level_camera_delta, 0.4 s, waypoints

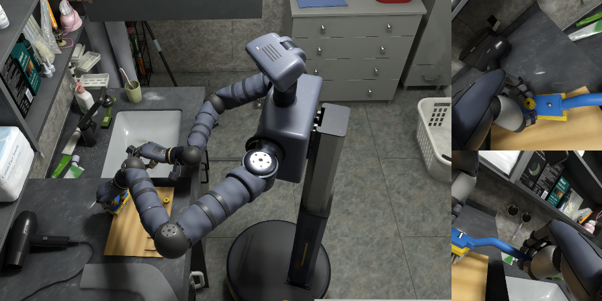R -363 1226 967, -65 76 7, -72 -64 28, 10, tips 16 34 124, 21 58 125, 4 59 125, -12 58 122, -28 56 110. L -428 1240 819, 0 100 0, 100 0 7, 24, tips 15 -27 124, 24 -66 126, 7 -66 126, -10 -40 66, -22 -39 60. Base. Camera 2323, -3 77 64, 100 3 0

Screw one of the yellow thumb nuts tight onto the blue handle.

R501500499500500500490t502519493i499491496m500494498r500496498l500501500 L499500499500500500491t500495500i500500500m500506500r500500500l501500499
